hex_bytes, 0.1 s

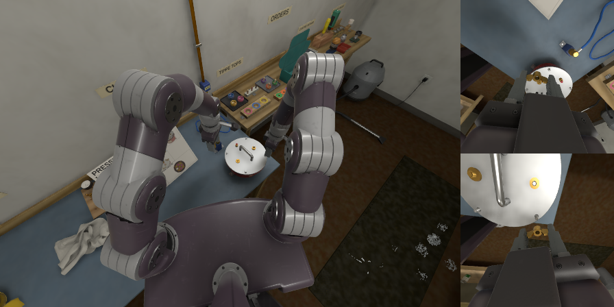R 192 717 429, -1 100 0, 51 0 86, 43. L -73 625 408, -1 100 0, 29 0 96, 43. Base. Camera 882, 0 87 50, 100 0 0

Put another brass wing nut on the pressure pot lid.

800800800800800800A7176C8AD8AC7FC800896A73800800800
